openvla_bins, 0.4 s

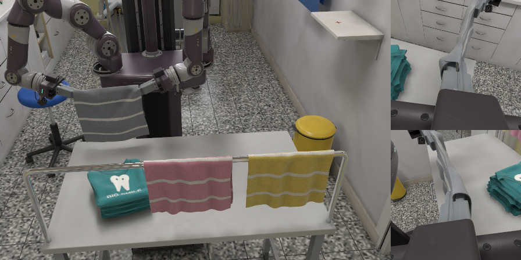R -422 -126 1339, 95 31 6, -11 50 -86, 2. L -208 -139 1356, -90 42 -5, -27 -49 83, 3. Base. Camera 1696, -1 -82 -57

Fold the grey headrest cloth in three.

128 127 128 128 128 128 0 128 127 127 129 126 129 0 128 128 128
